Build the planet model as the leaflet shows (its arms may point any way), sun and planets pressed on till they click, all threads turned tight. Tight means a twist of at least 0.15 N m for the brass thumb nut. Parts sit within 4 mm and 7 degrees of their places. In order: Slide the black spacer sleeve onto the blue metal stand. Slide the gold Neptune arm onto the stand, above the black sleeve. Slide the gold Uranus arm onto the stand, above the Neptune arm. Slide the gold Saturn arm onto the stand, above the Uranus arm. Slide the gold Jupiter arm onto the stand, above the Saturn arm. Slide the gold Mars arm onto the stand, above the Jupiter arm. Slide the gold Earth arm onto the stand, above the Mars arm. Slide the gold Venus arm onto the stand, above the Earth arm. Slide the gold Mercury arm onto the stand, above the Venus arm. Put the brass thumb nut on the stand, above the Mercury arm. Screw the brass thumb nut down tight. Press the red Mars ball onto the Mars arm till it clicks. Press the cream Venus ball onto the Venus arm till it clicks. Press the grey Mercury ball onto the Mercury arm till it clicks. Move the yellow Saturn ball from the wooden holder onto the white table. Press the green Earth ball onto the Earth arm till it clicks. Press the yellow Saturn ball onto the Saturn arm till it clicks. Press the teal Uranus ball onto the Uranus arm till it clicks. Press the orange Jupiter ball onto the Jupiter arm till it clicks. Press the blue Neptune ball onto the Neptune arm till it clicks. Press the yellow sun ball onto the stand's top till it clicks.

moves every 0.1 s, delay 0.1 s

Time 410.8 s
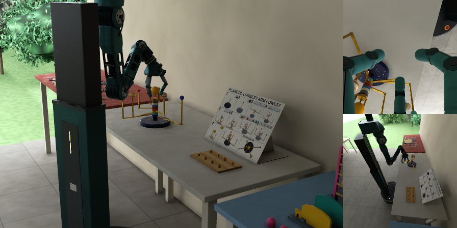C516 R477630794500600500400500493056t500464653i531518653m468518653e435616750

done
